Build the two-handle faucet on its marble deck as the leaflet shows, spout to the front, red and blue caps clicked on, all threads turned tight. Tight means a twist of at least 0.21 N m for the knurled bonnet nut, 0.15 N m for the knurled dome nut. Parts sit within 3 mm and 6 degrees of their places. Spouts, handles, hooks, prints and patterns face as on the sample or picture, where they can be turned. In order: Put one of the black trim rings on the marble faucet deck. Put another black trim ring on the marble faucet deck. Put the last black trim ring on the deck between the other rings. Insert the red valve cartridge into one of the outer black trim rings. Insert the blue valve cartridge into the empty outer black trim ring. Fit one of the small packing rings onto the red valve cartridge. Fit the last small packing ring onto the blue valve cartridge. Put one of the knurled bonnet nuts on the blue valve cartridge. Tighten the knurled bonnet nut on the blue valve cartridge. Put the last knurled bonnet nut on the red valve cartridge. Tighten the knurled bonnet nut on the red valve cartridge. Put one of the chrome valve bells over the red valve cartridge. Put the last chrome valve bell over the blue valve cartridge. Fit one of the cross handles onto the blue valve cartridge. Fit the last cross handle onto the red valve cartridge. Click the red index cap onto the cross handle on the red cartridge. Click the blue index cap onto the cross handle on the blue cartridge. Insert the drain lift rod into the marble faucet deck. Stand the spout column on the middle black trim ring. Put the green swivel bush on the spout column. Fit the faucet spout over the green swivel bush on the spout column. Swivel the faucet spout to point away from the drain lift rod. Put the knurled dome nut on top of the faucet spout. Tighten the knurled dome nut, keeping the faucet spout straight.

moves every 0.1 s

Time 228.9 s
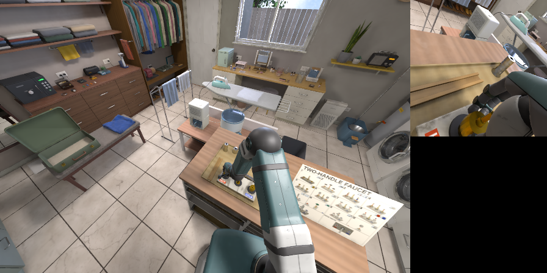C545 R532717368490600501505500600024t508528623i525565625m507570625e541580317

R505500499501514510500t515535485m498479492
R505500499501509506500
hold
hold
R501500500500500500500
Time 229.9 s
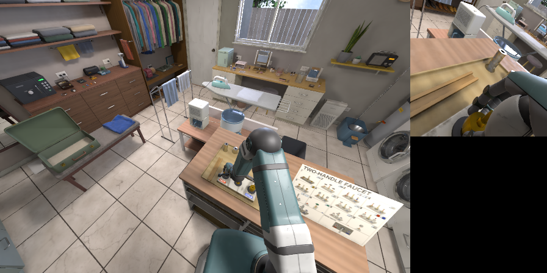C545 R531717368482598504516499599023t513528624i524563625m505570625e541580317

R505500499499503502500t499499500i500501500m500501500
R505500499499504503500t499497500i500502500m500503500
R505500499500505503500t499496500i500504500m499504500
Rt501488500i500511500m500510500
Rt502489500i499512499
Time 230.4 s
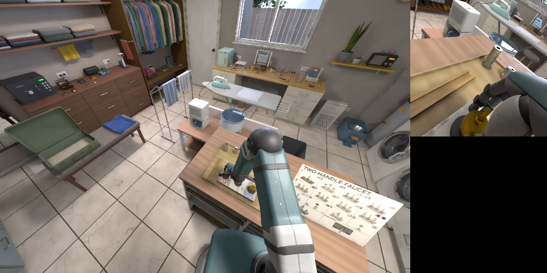C545 R532717368479598505522500598035t512523624i525570625m505576625e542580317

Rt502493500i499511499m501503500
Rt502498500i499503500m501498500
hold
R500500500500495496500
R499500501499489492500
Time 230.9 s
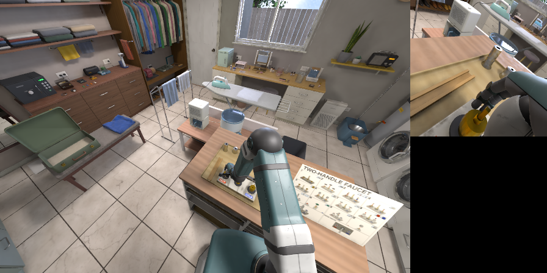C545 R533717368481598504519500598048t515516624i524578625m506578625e542580317

R498499502499486490500m500499500
R498499501499485489500
R498500500499484489500
R498500500500485489500
R498500500501485490500t500501500
